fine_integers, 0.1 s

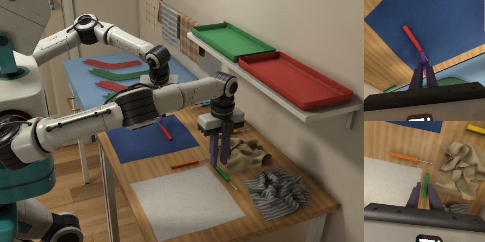R 600 -242 825, 0 1 -100, 100 5 0, 23. L 541 98 835, 12 29 -95, -93 38 0, 10. Base. Camera 96 -1138 1554, 34 80 -50, 92 -39 0
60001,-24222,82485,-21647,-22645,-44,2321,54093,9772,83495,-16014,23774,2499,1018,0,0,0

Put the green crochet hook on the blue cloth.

60398,-25187,81327,-21679,-22663,-26,2321,53071,7511,83414,-17569,22812,2723,724,-11,0,-4
